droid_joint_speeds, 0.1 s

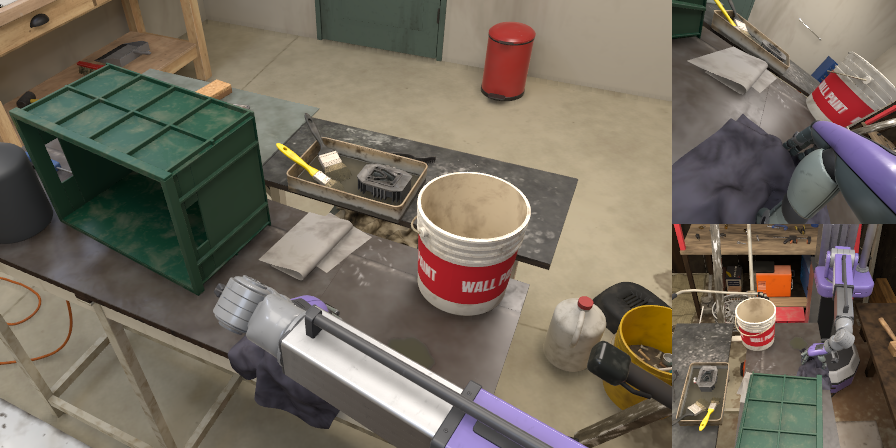R joints 10 92 203 -37 -98 98, 699 -225 27, 0 0 -100, -35 -94 0, 82, tips 15 -1 122, 21 96 121, 4 97 123, -12 97 120, -28 95 102. Torso joints 590. Camera 343 299 856, 36 -66 -66, -89 -44 -4

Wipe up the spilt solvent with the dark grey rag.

[0.01, -0.06, 0.004, 0.00, 0.06, 0.03, 0.12, 0.000, 0.000, 0.000, 0.000, 0.000, 0.000, 0.000, 0.000, 0.000, 0.000, 0.000, 0.000, 0.000, 0.000, 0.000, 0.000]
